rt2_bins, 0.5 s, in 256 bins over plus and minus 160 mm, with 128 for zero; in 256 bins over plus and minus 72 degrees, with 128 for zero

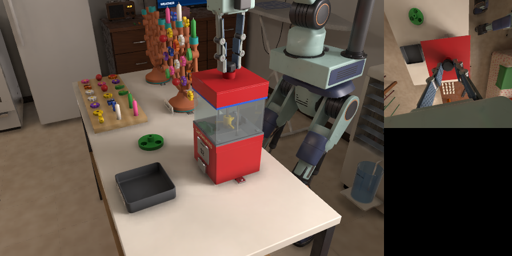R 542 178 318, 0 1 -100, -100 2 0, 32. Base. Camera 1034 771 578, -46 -73 -51, -84 55 -3

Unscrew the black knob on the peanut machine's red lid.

0 128 128 128 127 129 231 215 128 128 128
